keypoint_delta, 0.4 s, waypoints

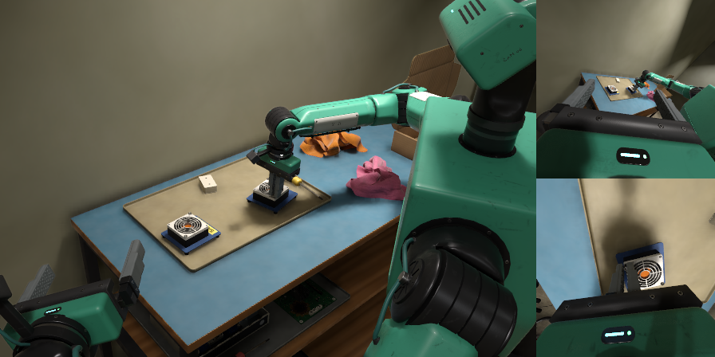R 60 785 1176, -3 100 3, -78 -4 62, 7. L -194 438 479, -4 7 100, 94 -33 6, 110. Base. Camera 853, 3 53 84, 100 -5 0

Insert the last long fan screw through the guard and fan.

R500509500494500505505501496 L500500500500500500500500500 B500500500
